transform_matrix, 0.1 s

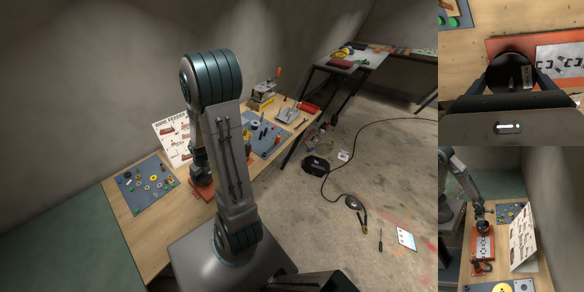R 375 -39 106, 0 0 -100, 19 -98 0, 99. Base. Camera -9 107 765, 57 -36 -73, -54 -84 0
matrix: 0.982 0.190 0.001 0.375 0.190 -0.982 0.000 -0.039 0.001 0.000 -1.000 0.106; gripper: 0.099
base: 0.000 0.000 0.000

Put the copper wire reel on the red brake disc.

matrix: 0.982 0.189 0.001 0.375 0.189 -0.982 0.000 -0.039 0.001 0.000 -1.000 0.097; gripper: 0.085
base: 0.000 0.000 0.001
